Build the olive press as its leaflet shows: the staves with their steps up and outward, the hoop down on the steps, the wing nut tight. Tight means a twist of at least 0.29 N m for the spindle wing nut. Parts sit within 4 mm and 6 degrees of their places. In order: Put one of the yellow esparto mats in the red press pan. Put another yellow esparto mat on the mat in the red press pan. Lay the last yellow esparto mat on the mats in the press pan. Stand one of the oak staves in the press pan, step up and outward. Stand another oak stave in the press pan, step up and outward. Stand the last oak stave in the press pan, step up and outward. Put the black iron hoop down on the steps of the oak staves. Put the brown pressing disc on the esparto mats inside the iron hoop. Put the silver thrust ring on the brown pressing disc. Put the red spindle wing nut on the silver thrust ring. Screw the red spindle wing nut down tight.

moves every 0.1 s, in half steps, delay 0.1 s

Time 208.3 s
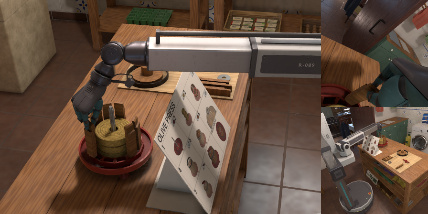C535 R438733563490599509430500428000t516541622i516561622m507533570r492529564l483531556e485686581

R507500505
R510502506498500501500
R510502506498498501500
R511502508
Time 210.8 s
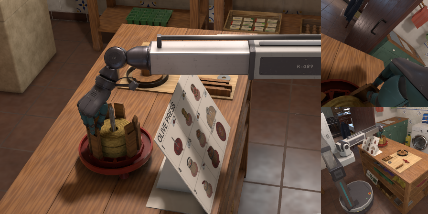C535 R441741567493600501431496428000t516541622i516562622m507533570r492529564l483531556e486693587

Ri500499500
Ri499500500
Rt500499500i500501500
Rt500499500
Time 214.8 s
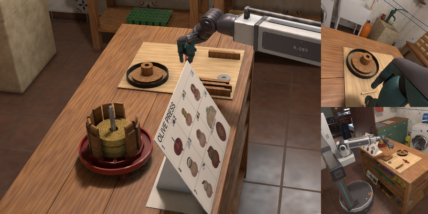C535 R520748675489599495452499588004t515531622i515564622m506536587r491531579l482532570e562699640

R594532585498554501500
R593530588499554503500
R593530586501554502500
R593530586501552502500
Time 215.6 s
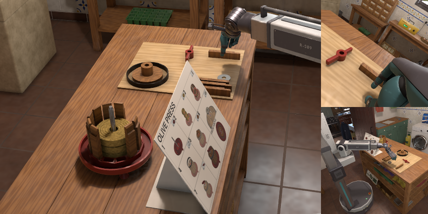C535 R560760711483598503520501598004t515531622i515564622m506536587r491531579l482532570e582709662

R573524567502514499500
R556518552502508499500
R536512537
R521508523
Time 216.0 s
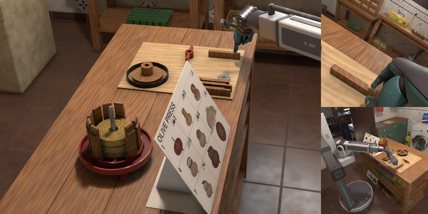C535 R573764723483598505527500596004t515531622i515564622m506536587r491531579l482532570e590712671

hold
hold
hold
hold
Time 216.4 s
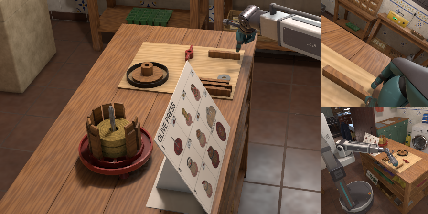C535 R574764724483598505527500596004t515531622i515564622m506536587r491531579l482532570e591713672

hold
R495502498
hold
hold
hold
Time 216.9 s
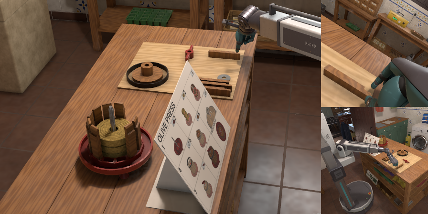C535 R573765724483598505527500596004t515531622i515564622m506536587r491531579l482532570e591713672

R496514502
R493530504
R491538505
R491536505t500502500i500498500
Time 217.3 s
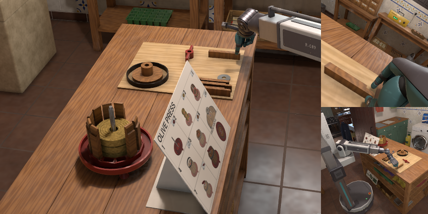C535 R573770724483598505527500596004t515531622i515564622m506536587r491531579l482532570e590717673

R492534502t500505500i501495499
R494528501
R496516500t500504500
Rt500503500i500501500
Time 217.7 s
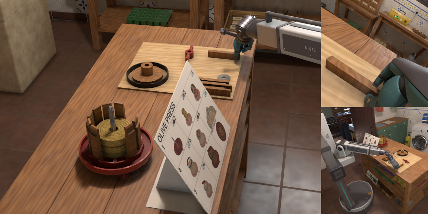C535 R572775725483598505527500596000t515535622i516560622m506536587r491531579l482532570e589722674

Ri500499500
Rt499499500i499504501
hold
Rt500499500i500499500
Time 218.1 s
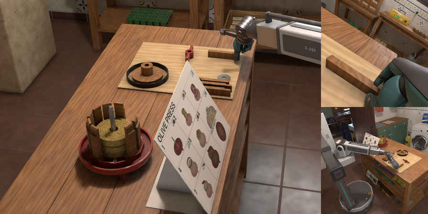C535 R572775725483598505527500596000t515536622i516563622m506536587r491531579l482532570e589722674

Ri501496499
hold
Ri500497500
Ri499504501
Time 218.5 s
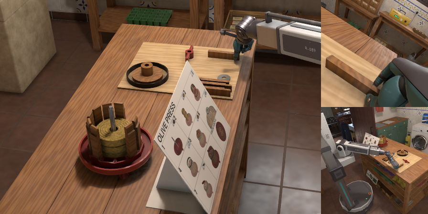C535 R572775725483598505527500596000t515535622i516559622m506536587r491531579l482532570e589722674

hold
Ri500501500
Ri501496499
Ri501497500
Ri500503501
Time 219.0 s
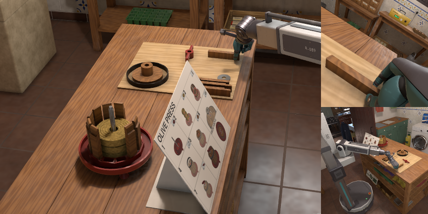C535 R572775725483598505527500596000t515535622i516560622m506536587r491531579l482532570e589722674

Ri499504501
Ri499500500
Ri500496499
hold
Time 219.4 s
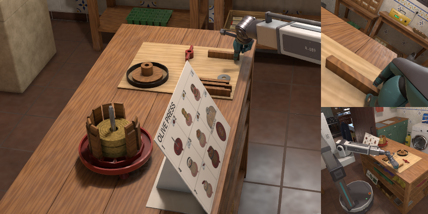C535 R572775725483598505527500596000t515535622i516562622m506536587r491531579l482532570e589722674

Ri501497500
Ri500504501
Ri499503501
Ri500499500
Ri500496499
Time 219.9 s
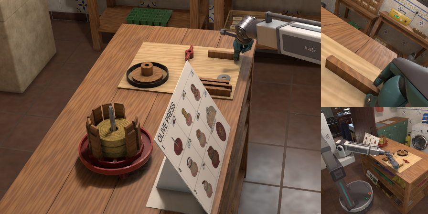C535 R572775725483598505527500596000t515535622i516562622m506536587r491531579l482532570e589722674

Ri501495499
hold
Rt500503499i500501500
Rt500508497i500497499m500499497r500499497l501500498
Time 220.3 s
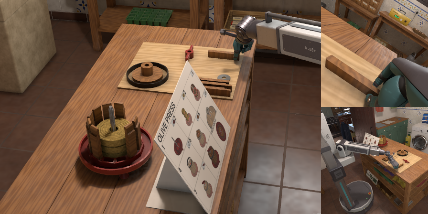C535 R572775725483598505527500596000t515535622i517558621m506536587r491531579l482532570e589722674

Rt501509497i501495499m500498496r500499496l501499496
Rt501506498i501494499m500498496r500499496
Ri501493498m500498496r500499496l501499496
R497498499t501506498i501492498m500498496r500499496l501499496
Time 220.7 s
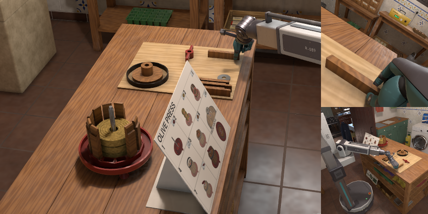C535 R572775725483598505527500596000t515537621i517559622m506534583r492530575l483531566e589722674

R496492500t500507498m500499496r500499496l501500496
R492484502m500499496r500499496l501500497
R486472503498500496500m500499496r500499496l501500497
R478458505498500492500
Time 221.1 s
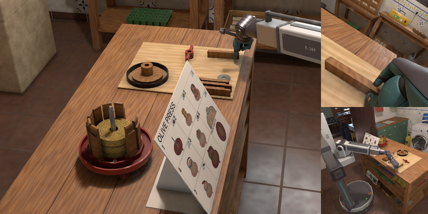C535 R571773725483598505527500596000t515537622i517557621m506533578r492529571l483531562e587719674

R466440509495500478500i501495498m500500497r500500496l500500498
R461426512490500465500
R455418513488500457500
R455416513487500455500t502507498i501493499m500500498r500500497
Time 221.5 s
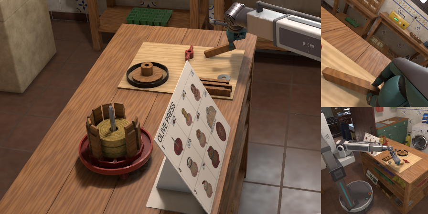C535 R565759727502600500527500596000t514537622i517558621m506532575r492529567l483531559e572706680

R457422512488500457500
R462432509489500463500
R472448506491500475500
R482466505495500487500
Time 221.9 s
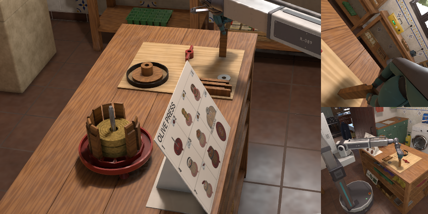C535 R558744729530595492527500596000t515537622i517557621m506532573r492529566l483531558e554695686

R490484503
hold
hold
R499496498
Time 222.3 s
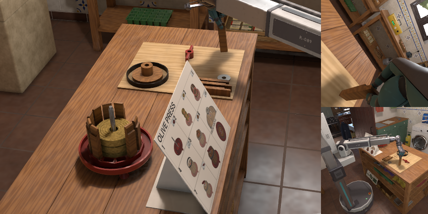C535 R556740729533594490527500596000t515537622i517557621m506532573r492529566l483531558e552693687

R496482497500498500500t502510496i501493498m500500499r500501498
R492466489t502511496m501500498r500500497l501500500
R478452469500494500500l501500499
R463446445500488500500m500500498
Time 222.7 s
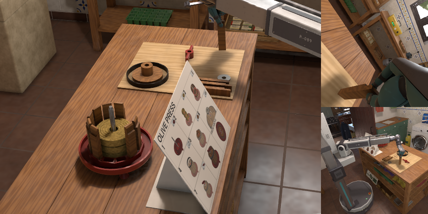C535 R555735727533594491526500597000t515537622i517558621m507532572r492529565l483531558e551688684

R448450417500478500500t502509497i501491498
R436460398500468500500
R433468393500458500500
R433474393500450500500
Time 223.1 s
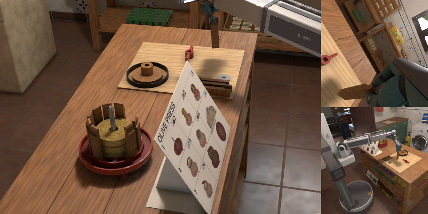C535 R544726709534594498507500600000t516537622i517557621m507532570r492529564l483530557e546680663

R434476395498446501500
R434478395498444501500
R435478397498444501500
R435476397498446501500
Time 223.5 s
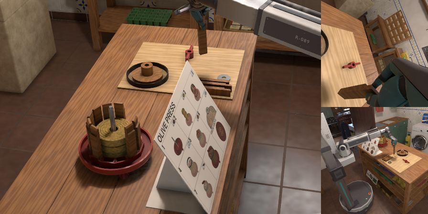C535 R530721687533594511468500595000t516537622i517557621m507532570r492529564l483530557e546676640

R435476397496446502500
R435478397496444502500
R436478398498444501500
R436478398498444501500
